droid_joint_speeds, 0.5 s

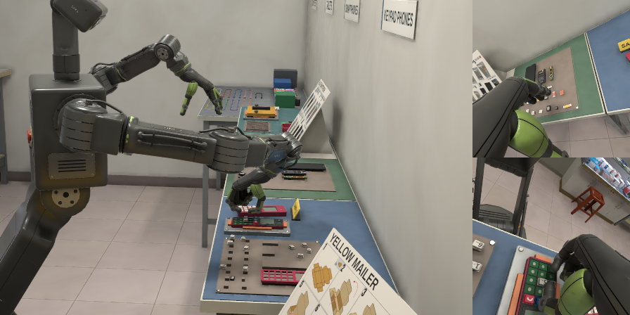R joints 80 14 -90 57 119 -92 -103, 480 -47 920, -1 -3 -100, -81 58 -1, 7, tips 17 31 106, 18 63 108, 7 43 74, -10 40 66, -21 39 60. L joints 86 71 -58 120 75 -90 45, 448 307 1144, 0 0 -100, -100 0 0, 96, tips 15 12 123, 21 -106 124, 4 -106 125, -13 -107 122, -28 -104 102. Torso joints 455. Base. Camera -83 -1639 1505, 31 92 -24, 95 -31 3

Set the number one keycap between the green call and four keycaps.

[-0.01, 0.96, -0.09, 1.21, -0.31, 1.21, 1.67, 0.92, 0.000, 0.000, 0.000, 0.000, 0.000, 0.000, 0.000, 0.000, 0.000, 0.000, 0.000, 0.000, 0.000, 0.000, 0.000, 0.00, 0.01, 0.00, -0.01, 0.00, 0.01, -0.01, 0.00, 0.000, 0.000, 0.000, 0.000, 0.000, 0.000, 0.000, 0.000, 0.000, 0.000, 0.000, 0.000, 0.000, 0.000, 0.000, -0.001, 0.000, 0.000, 0.000]
